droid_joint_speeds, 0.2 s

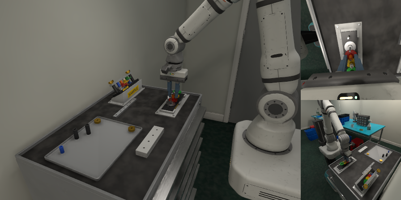R joints 11 10 125 0 45 -99, 449 -76 56, 0 0 -100, 100 -3 0, 21. Torso joints 517. Base. Camera 207 726 457, 36 -81 -46, -92 -40 -2

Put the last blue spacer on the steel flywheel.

[-0.01, -0.12, -0.07, 0.00, 0.19, 0.01, 0.81, 0.000, 0.000, 0.000, 0.00]
